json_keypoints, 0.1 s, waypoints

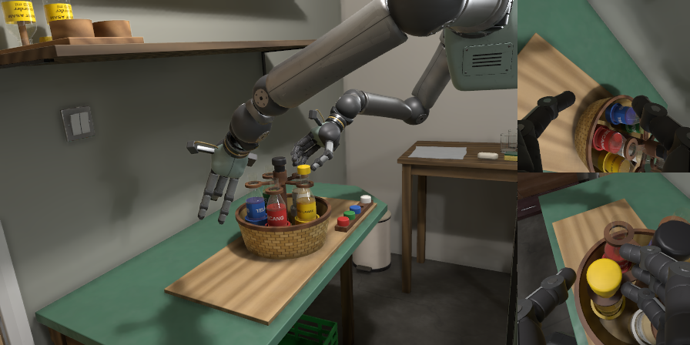R 493 138 266, 38 72 -59, 89 -46 0, 57, tips 0 -38 145, 23 24 146, 0 36 147, -23 25 147. L 613 437 302, 67 -38 -64, 23 -71 66, 58, tips 0 38 145, 23 -101 131, 0 -37 147, -23 -102 129. Camera 106 1218 564, 43 -86 -26, -90 -42 -9
{"right": {"points": [447.4, 51.7, 336.5, 458.6, 155.5, 266.1, 526.6, 120.2, 266.4], "thumb": [0.0, -37.9, 145.0], "index": [23.0, 24.5, 146.3], "middle": [0.0, 36.4, 146.6], "ring": [-23.0, 24.9, 146.9]}, "left": {"points": [532.5, 483.1, 378.7, 621.5, 409.5, 327.9, 604.0, 464.9, 276.4], "thumb": [0.0, 38.5, 144.7], "index": [23.0, -101.0, 130.7], "middle": [0.0, -36.9, 146.9], "ring": [-23.0, -102.4, 129.2]}}

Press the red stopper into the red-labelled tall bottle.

{"right": {"points": [444.6, 44.0, 355.8, 455.1, 148.1, 285.7, 523.0, 112.7, 285.1], "thumb": [0.0, -37.7, 145.1], "index": [23.0, 24.3, 146.2], "middle": [0.0, 36.8, 147.0]}, "left": {"points": [533.1, 483.0, 379.4, 622.0, 409.5, 327.8, 603.2, 466.2, 275.6], "thumb": [0.0, 39.5, 144.7], "index": [23.0, -103.2, 128.5], "middle": [0.0, -37.6, 146.9], "ring": [-23.0, -101.8, 129.9]}}
